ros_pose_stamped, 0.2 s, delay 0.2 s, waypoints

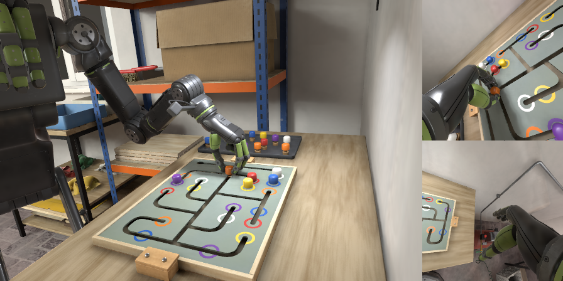R 512 10 311, 0 0 -100, 100 0 0, 96, tips 15 -12 123, 21 106 124, 4 106 125, -13 107 122, -28 104 102. L 432 405 35, 0 0 -100, -89 -45 0, 15, tips 15 -32 124, 24 -63 125, 6 -62 124, -10 -43 56, -22 -41 51. Base. Camera 945 -40 329, -75 58 -31, 63 77 -8
right_pose: {position: {x: 0.5115, y: 0.0099, z: 0.3113}, orientation: {x: -0.707, y: -0.707, z: 0.001, w: 0.000}}
right_gripper: {position: 0.0960}
right_thumb: {thumb_x: 0.0149, thumb_y: -0.0120, thumb_z: 0.1231}
right_index: {index_x: 0.0211, index_y: 0.1056, index_z: 0.1242}
right_middle: {middle_x: 0.0039, middle_y: 0.1063, middle_z: 0.1253}
right_ring: {ring_x: -0.0126, ring_y: 0.1067, ring_z: 0.1216}
right_little: {little_x: -0.0282, little_y: 0.1044, little_z: 0.1022}
left_pose: {position: {x: 0.4316, y: 0.4046, z: 0.0348}, orientation: {x: -0.852, y: 0.524, z: 0.003, w: 0.000}}
left_gripper: {position: 0.0149}
left_thumb: {thumb_x: 0.0154, thumb_y: -0.0325, thumb_z: 0.1237}
left_index: {index_x: 0.0236, index_y: -0.0628, index_z: 0.1247}
left_middle: {middle_x: 0.0061, middle_y: -0.0620, middle_z: 0.1244}
left_ring: {ring_x: -0.0101, ring_y: -0.0432, ring_z: 0.0557}
left_little: {little_x: -0.0218, little_y: -0.0414, little_z: 0.0513}
base: {forward: 0.0000, left: 0.0000, turn_left: 0.000}

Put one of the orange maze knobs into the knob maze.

right_pose: {position: {x: 0.5110, y: 0.0101, z: 0.3117}, orientation: {x: -0.707, y: -0.707, z: 0.000, w: 0.000}}
left_pose: {position: {x: 0.3790, y: 0.3786, z: 0.0343}, orientation: {x: -0.852, y: 0.524, z: 0.001, w: -0.003}}
left_gripper: {position: 0.0005}
left_thumb: {thumb_x: 0.0161, thumb_y: -0.0427, thumb_z: 0.1207}
left_index: {index_x: 0.0227, index_y: -0.0576, index_z: 0.1232}
left_middle: {middle_x: 0.0060, middle_y: -0.0573, middle_z: 0.1226}
left_ring: {ring_x: -0.0102, ring_y: -0.0435, ring_z: 0.0555}
left_little: {little_x: -0.0211, little_y: -0.0406, little_z: 0.0520}
base: {forward: -0.0004, left: -0.0005, turn_left: 0.000}
